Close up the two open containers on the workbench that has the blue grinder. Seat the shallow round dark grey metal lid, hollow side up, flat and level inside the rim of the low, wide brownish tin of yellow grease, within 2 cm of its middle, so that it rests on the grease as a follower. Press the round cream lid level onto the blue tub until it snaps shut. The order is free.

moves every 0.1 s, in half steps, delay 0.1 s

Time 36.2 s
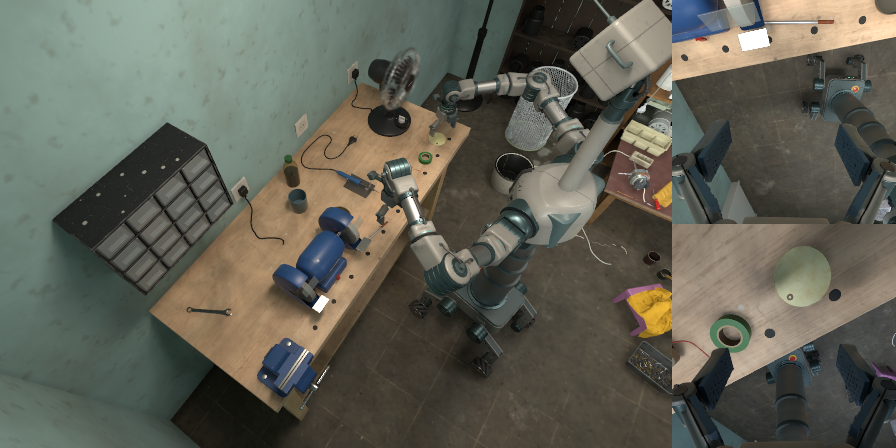C559 R600841573500600500591500542096e680780569 L532788433500600500573500568096e561749360

R511554555501512502500
R509538539501508502500
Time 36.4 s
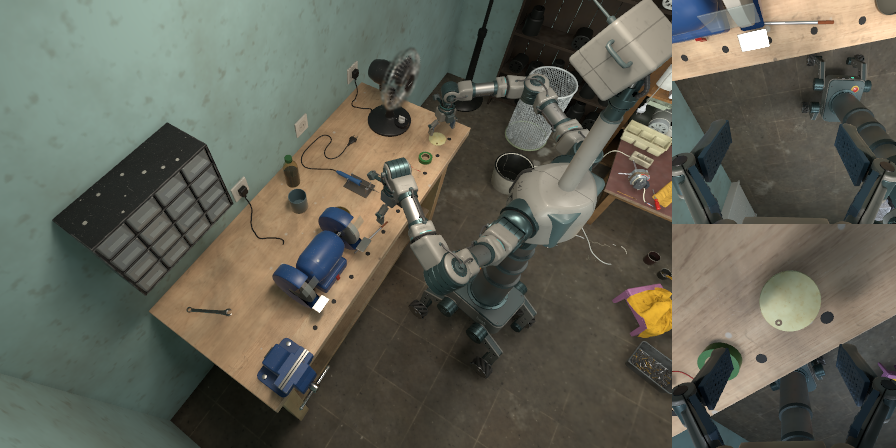C559 R601849580500600499593500537096e680785570 L532788433500600500573500568096e561749360

R505520522
R503506507
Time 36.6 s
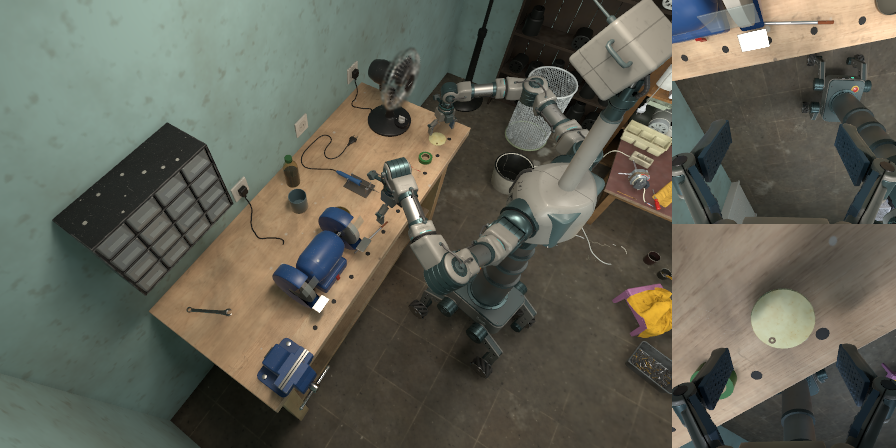C559 R601852584500600499594500535096e681787570 L532788433500600500573500568096e561749360

hold
hold
R503496500500502500500
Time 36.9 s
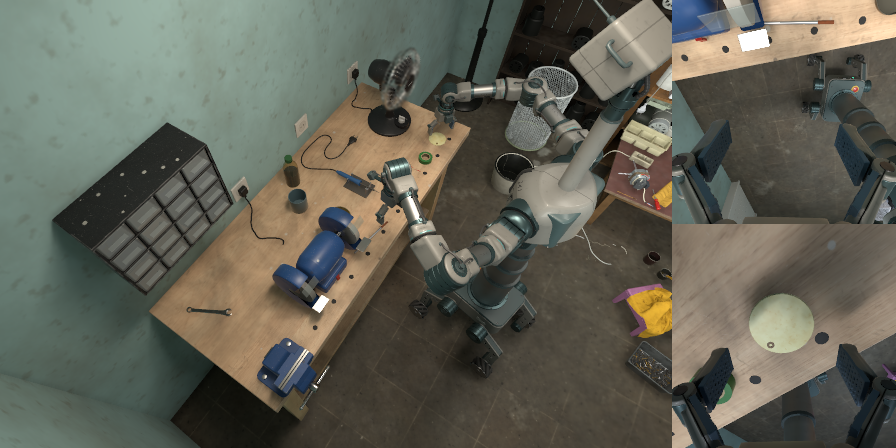C559 R601853585500600500594500535096e680788570 L532788433500600500573500568096e561749360

hold
R502500499
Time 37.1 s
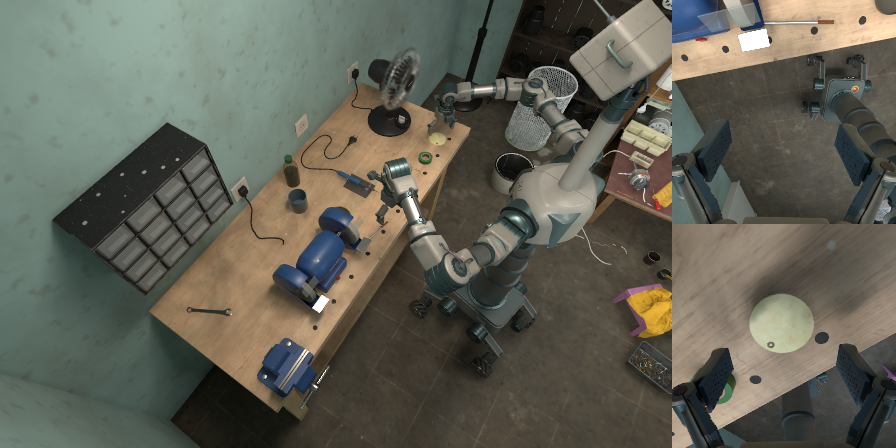C559 R601853585500600500594500534096e680788570 L532788433500600500573500568096e561749360

R500516500
R498532501
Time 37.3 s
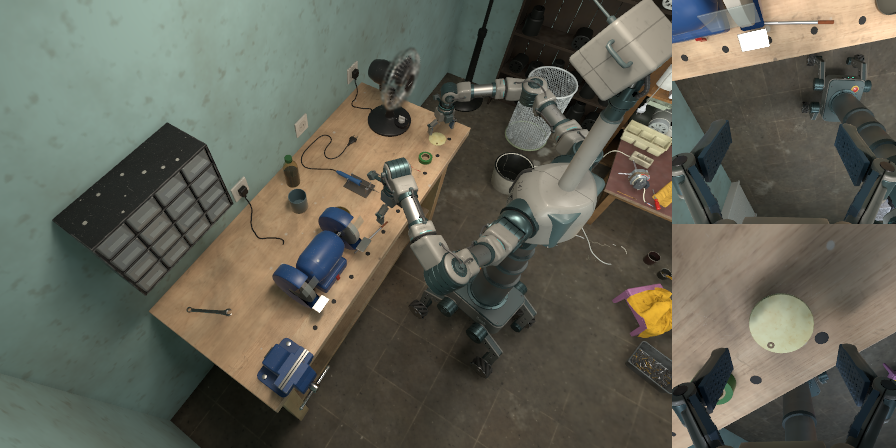C559 R601853585500600500594500534096e680788570 L532788433500600500573500568096e561749360

R498548501
R501554502502500499500
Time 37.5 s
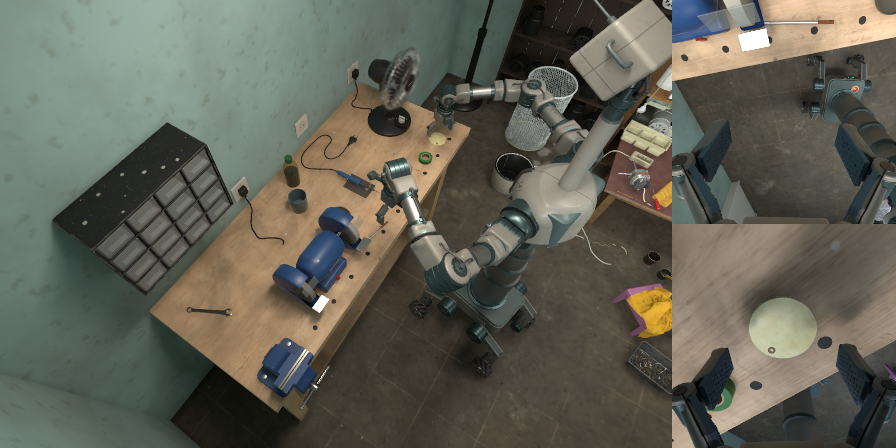C559 R601857585500600500594500534096e679790570 L532788433500600500573500568096e561749360

R502544499
R502528499
